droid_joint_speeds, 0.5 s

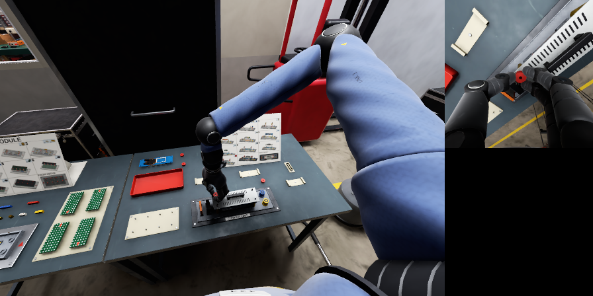R joints 104 24 -122 128 -62 -6 -32, 546 -68 103, 0 -1 -100, -76 -65 0, 10, tips 0 -17 177, 15 16 178, -15 15 177. Torso joints 806. Base. Head -12 43. Camera 139 -21 777, 71 -14 -69, -20 -98 0

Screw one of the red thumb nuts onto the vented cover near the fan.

[-0.07, 0.05, 0.09, 0.00, -0.09, -0.02, 1.82, 1.00, 0.000, 0.000, 0.000, 0.000, 0.002, 0.000, 0.000, 0.002, 0.002, -0.002, 0.000, 0.000, 0.000, 0.00, 0.00]
